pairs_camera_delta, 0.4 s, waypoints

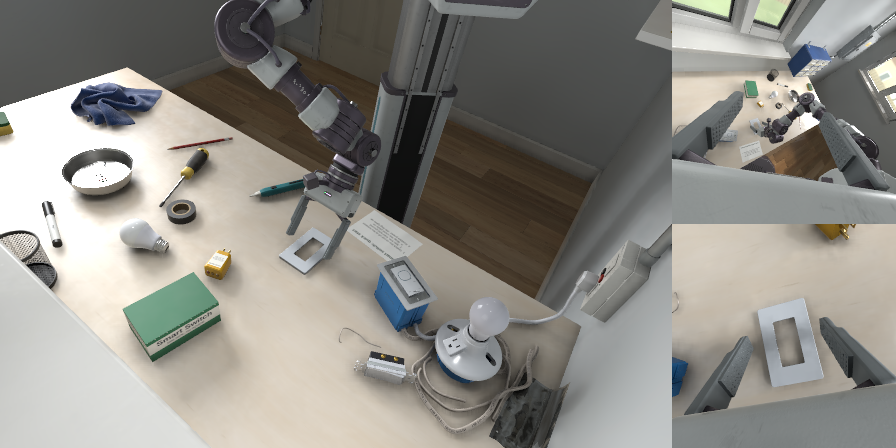R -56 39 908, -44 87 21, -79 -49 37, 90. L 292 -350 375, -92 31 25, -20 -91 37, 104. Camera 697, 11 -71 -70

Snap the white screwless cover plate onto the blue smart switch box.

R: position x=-3 y=+13 z=+14 rotation rx=+0.5 ry=-0.3 rz=+0.0 grip=-7 | L: position x=+0 y=-1 z=+0 rotation rx=+0.0 ry=+0.0 rz=+0.1
